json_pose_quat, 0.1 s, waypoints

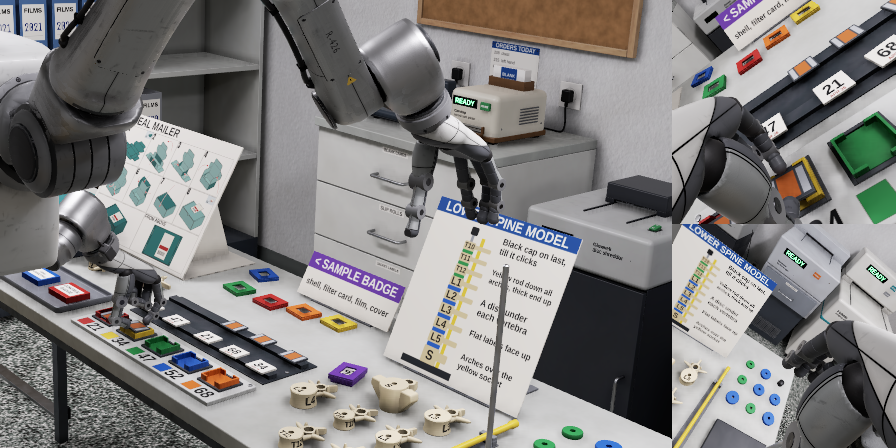R 486 -427 401, 0 0 -100, 100 0 0, 104, tips 9 -10 133, 25 112 135, 7 113 135, -11 113 131. L 454 272 26, -6 -6 -100, -100 -4 6, 14, tips 16 -29 123, 18 -71 124, 7 -49 68, -11 -47 60. Base. Camera -470 -1332 782, 62 73 -29, 77 -64 5
{"right": {"position": [0.486, -0.427, 0.401], "rotation": [0.002, -0.707, -0.707, 0.000], "gripper": 0.104, "thumb": [0.009, -0.010, 0.133], "index": [0.025, 0.112, 0.135], "middle": [0.007, 0.113, 0.135], "ring": [-0.011, 0.113, 0.131]}, "left": {"position": [0.454, 0.272, 0.026], "rotation": [0.042, 0.721, -0.692, -0.002], "gripper": 0.014, "thumb": [0.016, -0.029, 0.123], "index": [0.018, -0.071, 0.124], "middle": [0.007, -0.049, 0.068], "ring": [-0.011, -0.047, 0.060]}, "base": [0.000, 0.000, 0.000]}

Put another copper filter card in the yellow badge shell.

{"right": {"position": [0.486, -0.426, 0.401], "rotation": [0.001, -0.707, -0.707, 0.000]}, "left": {"position": [0.456, 0.274, 0.020], "rotation": [0.023, 0.719, -0.694, 0.042], "gripper": 0.000, "thumb": [0.016, -0.037, 0.120], "index": [0.019, -0.062, 0.121], "middle": [0.007, -0.048, 0.068], "ring": [-0.011, -0.046, 0.060]}}
